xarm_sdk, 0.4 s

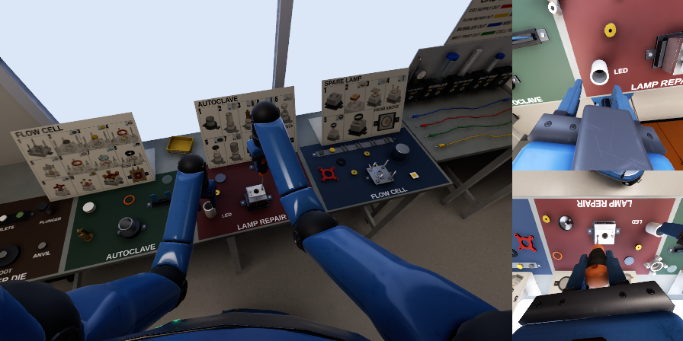R 590 7 240, 0 0 -100, -46 89 0, 32. L 506 211 112, 0 0 -100, -5 -100 0, 56. Base. Camera 101 4 910, 57 3 -82, 6 -100 0
right.set_servo_cartesian([590.0, 7.4, 239.8, -179.8, 0.1, -152.8])
right.set_gripper_position(288)
left.set_servo_cartesian([506.1, 211.2, 112.4, -180.0, -0.2, -3.1])
left.set_gripper_position(507)
base.move(0.0, 0.0, 0.0)

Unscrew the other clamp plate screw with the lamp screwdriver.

right.set_servo_cartesian([588.7, 9.3, 237.5, -179.8, 0.0, -96.9])
right.set_gripper_position(2)
left.set_servo_cartesian([506.6, 211.2, 112.2, -180.0, -0.1, -3.1])
base.move(0.0, 0.1, 0.0)
